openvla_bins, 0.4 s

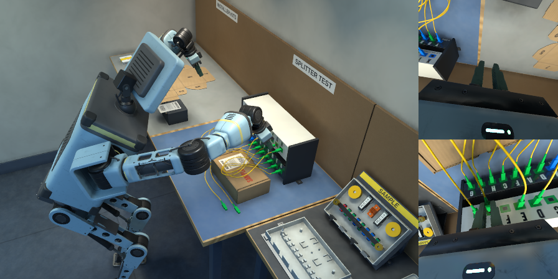R 253 23 1590, 45 57 69, -39 -56 73, 11. L -47 -333 1878, 36 65 66, -35 -57 75, 19. Base. Camera 1149, 0 -80 -61

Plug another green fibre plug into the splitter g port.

135 125 132 128 128 128 0 128 128 128 128 128 128 43 128 128 128
